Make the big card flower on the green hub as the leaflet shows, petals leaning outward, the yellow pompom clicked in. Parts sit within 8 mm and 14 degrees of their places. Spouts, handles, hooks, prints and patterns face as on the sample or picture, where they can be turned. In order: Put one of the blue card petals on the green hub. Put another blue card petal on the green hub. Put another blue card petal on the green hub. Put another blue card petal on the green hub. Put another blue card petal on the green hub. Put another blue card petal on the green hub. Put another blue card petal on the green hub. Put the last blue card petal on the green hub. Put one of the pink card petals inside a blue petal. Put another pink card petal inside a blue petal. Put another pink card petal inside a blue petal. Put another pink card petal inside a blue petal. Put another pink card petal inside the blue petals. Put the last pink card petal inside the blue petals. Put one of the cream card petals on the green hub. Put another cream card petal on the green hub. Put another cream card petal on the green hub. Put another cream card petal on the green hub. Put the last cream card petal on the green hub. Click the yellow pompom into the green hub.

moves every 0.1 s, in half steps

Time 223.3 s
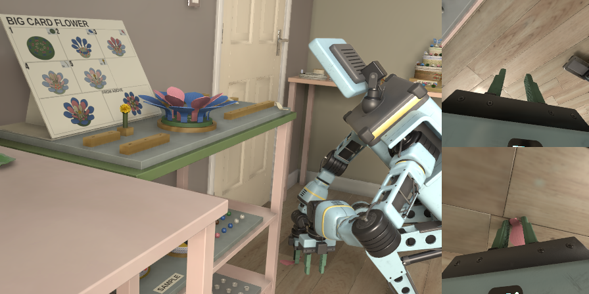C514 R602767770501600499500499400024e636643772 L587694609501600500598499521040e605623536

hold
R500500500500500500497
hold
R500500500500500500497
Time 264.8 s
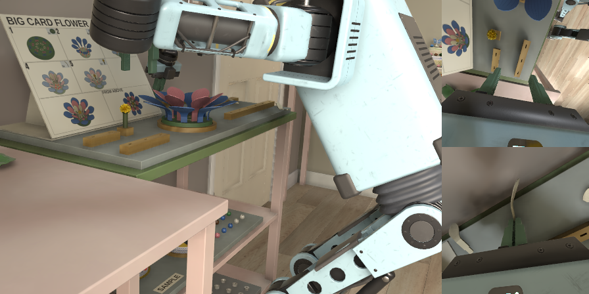C514 R445559658474593527570499571002e537504648 L456525508501600499589499454060e462496436

R500500500500500500530
hold
hold
hold
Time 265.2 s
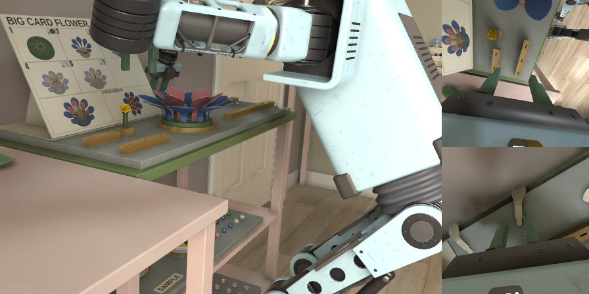C514 R445559658474593527570499571032e537504648 L456525508501600499589499454060e462496436

hold
hold
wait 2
B502500500
B511500500
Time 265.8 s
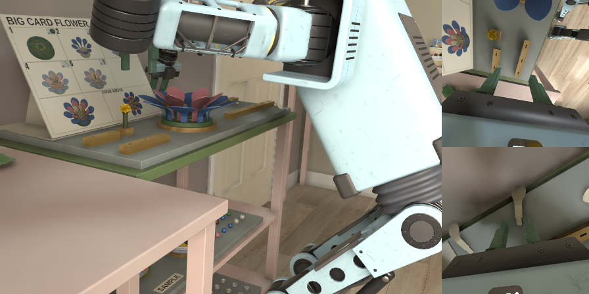C514 R445559658473593527570499571032e537504648 L456525508501600499589499454060e462496436

B520500500
B522500500
B513500500
hold
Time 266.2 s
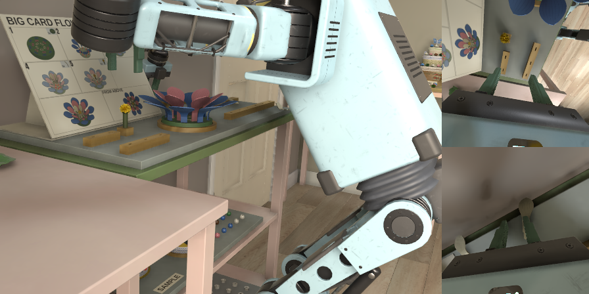C514 R438560662474593527570499571032e530504652 L448526512501600499589498454060e455496440

hold
hold
hold
hold
